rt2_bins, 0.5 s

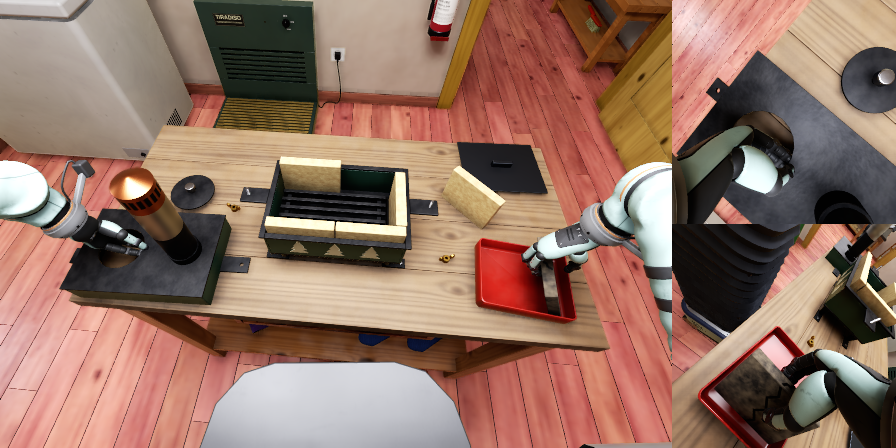R 339 -389 82, -9 -39 -92, 20 89 -40, 33, tips 12 17 105, 20 63 106, 5 63 106. L 398 366 60, -9 -83 -55, -4 -55 83, 0, tips 14 -42 99, 21 -51 107, 7 -50 108. Base. Camera 118 1 599, 52 -1 -85, -1 -100 0

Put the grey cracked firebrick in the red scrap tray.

0 132 150 100 125 129 128 113 129 126 128 128 131 128 128 130 128 128 128 128 128 128 128 253 128 128 128 128 128 128 128 128 128 128 128 128
